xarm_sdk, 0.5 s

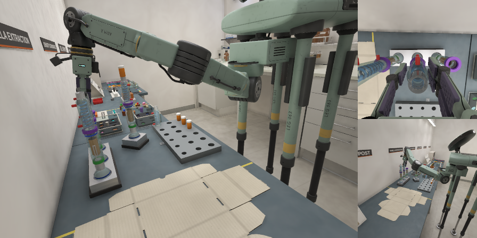R 823 -103 1058, 21 0 -98, 2 -100 0, 43. Base. Camera 758 586 1200, -34 -87 -36, -91 40 -8
arm.set_servo_cartesian([823.1, -102.8, 1057.8, 179.9, -11.9, 1.3])
arm.set_gripper_position(308)
base.move(0.0, 0.0, 0.0)

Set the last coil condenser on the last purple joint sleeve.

arm.set_servo_cartesian([805.8, -103.6, 1060.8, 179.9, -11.9, 1.3])
arm.set_gripper_position(320)
base.move(0.1, 0.0, 0.0)
